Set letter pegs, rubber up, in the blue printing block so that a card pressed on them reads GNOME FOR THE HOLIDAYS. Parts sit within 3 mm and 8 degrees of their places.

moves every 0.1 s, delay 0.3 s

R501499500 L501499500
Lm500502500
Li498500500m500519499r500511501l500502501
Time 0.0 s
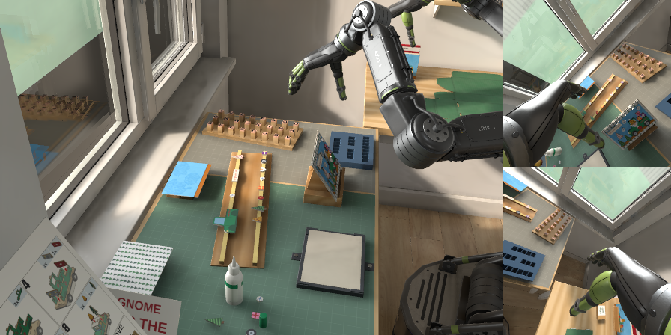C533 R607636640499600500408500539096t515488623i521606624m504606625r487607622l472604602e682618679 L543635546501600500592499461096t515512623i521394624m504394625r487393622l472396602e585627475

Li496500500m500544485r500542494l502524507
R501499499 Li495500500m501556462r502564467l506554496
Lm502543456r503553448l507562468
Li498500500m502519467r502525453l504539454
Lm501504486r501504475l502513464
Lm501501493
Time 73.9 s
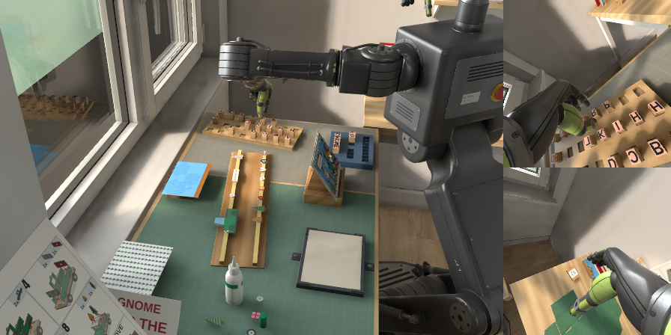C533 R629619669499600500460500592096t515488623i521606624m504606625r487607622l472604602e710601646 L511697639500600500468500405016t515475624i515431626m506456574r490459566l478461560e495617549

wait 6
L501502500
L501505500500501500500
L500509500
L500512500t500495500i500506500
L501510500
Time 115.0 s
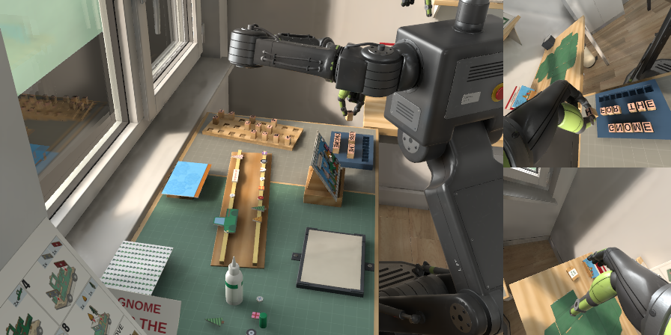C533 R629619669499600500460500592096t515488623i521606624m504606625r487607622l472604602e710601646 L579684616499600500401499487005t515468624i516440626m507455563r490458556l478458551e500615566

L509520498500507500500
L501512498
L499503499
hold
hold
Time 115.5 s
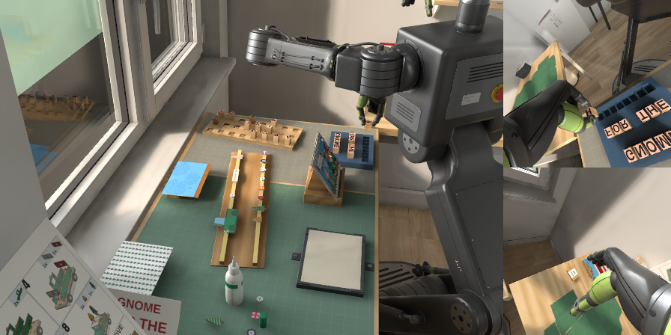C533 R629619669499600500460500592096t515488623i521606624m504606625r487607622l472604602e710601646 L592693615499600500402499519005t515468624i516440626m507455563r490458556l478458551e510622583

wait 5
L500499498
hold
hold
hold
hold
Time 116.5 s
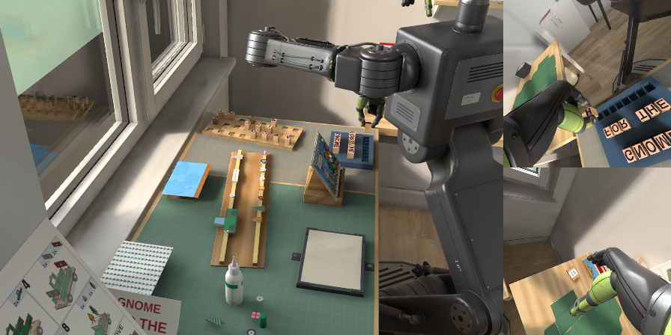C533 R629619669499600500460500592096t515488623i521606624m504606625r487607622l472604602e710601646 L592693615499600500402499519005t515468624i516440626m507455563r490458556l478458551e510622583

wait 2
L500502500500501499500
L500505500
L499508499500501500500
L499511499
L500513499
L500511499
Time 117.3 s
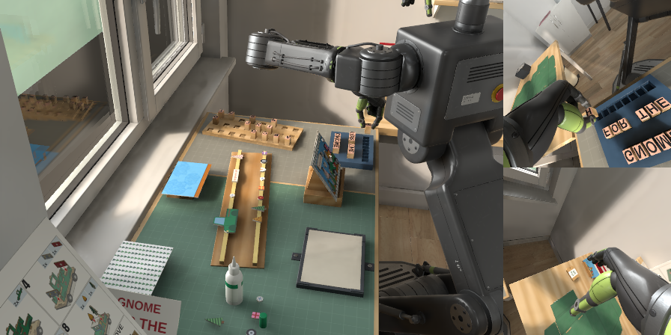C533 R629619669499600500460500592096t515488623i521606624m504606625r487607622l472604602e710601646 L592695615500600500402500520005t515468624i516440626m507455563r490458556l478458551e510624583

L500508499
L500506499
L500503499
L500501499
hold
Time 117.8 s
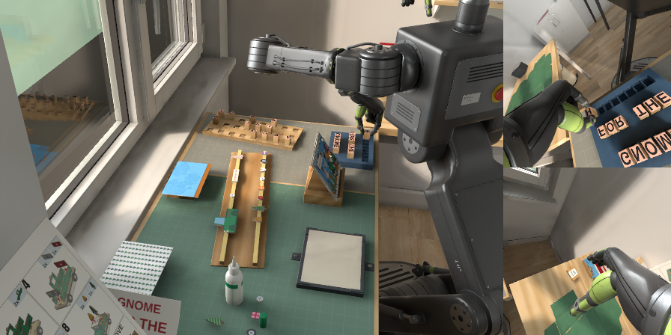C533 R629619669499600500460500592096t515488623i521606624m504606625r487607622l472604602e710601646 L592701615500600500402500520005t515468624i516440626m507455563r490458556l478458551e511627583

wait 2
L499500499t500494498i501506498
Lt500499500i500501500
L500498499t500502500i500498500
L500495499t500504500i499496500
L499486500t500506500i499493500m500500502r500501502l500501502e500491501
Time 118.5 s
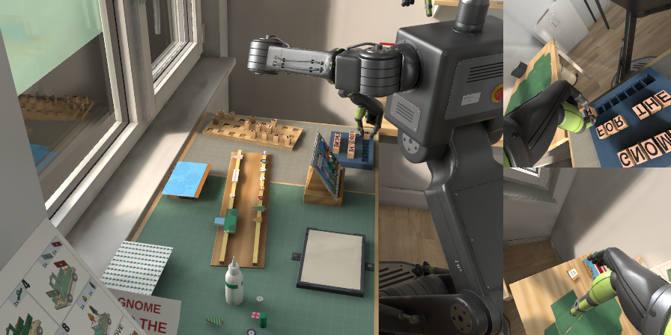C533 R629619669499600500460500592096t515488623i521606624m504606625r487607622l472604602e710601646 L592702615500600500402500520006t515468624i516440626m507455563r490458556l478458551e511628583

L496477500500499500500i500494500m500501505r501503503l500501504e497485498
L486472502500495500500t500502500m500501504r500501506l500501503e489484488
L473472505500490500500m500501507l501502503e482484477
Re498503501 L458477508500485500500r500500503l501502503e479486466
L448484510500482500500m500500505r500500502l501501503e477490461
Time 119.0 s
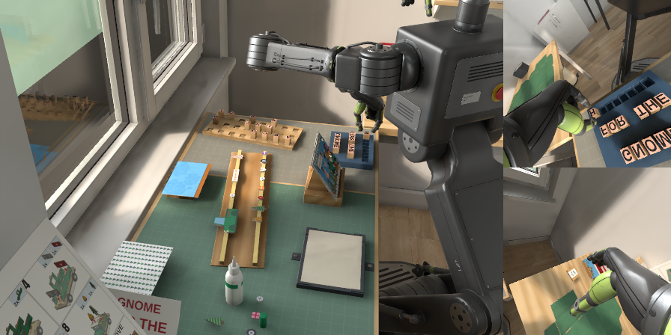C533 R629619669499600500460500592096t515488623i521606624m504606625r487607622l472604602e711601646 L591696615500600500402500519015t515474624i515433626m507456565r490459558l478459553e511624582

L443489511500480500500r500500502l501501502e480495460
L442490512500480500500m499500502r500500502l500500502e484494463
L442493511500480500500r500500502e488496466
L442495511500480500500r500500502e491499470
L443496512500480500500l500499501e494500477
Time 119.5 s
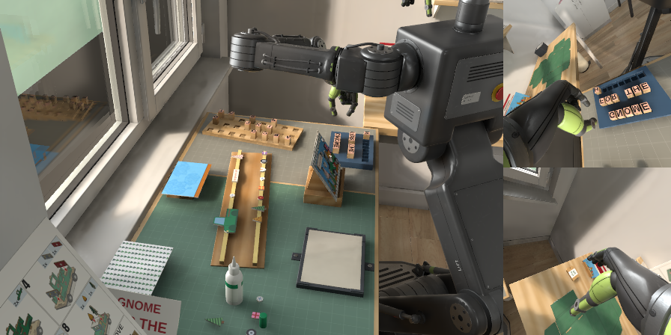C533 R629619669499600500460500592096t515488623i521606624m504606625r487607622l472604602e710602646 L568685620500600500400500491015t515474624i515432626m507457573r490460563l479461558e500618564

L442497512500480501500e495498480
L442497512500480501500
L443498512500480500500
L443499512500480500500
L443500512501480501500t500501500
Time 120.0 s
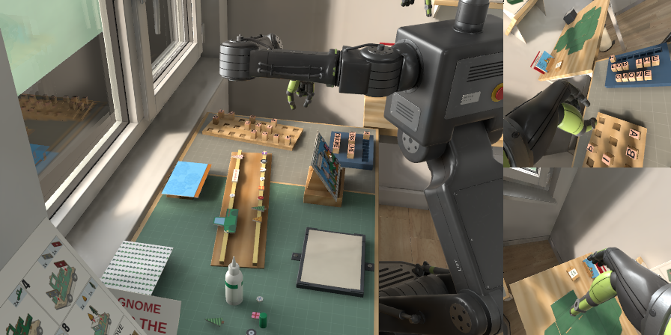C533 R629619669499600500460500592096t515488623i521606624m504606625r487607622l472604602e710602646 L536683626500600500411500454015t515474624i515432626m506457574r490460566l478461559e495617549

L443502512501480501500e500500500
L443503512500480501500e501500507
L443504512500480501500e502503511
L444507512500480501500i500499500e503506515
L450515511501482501500
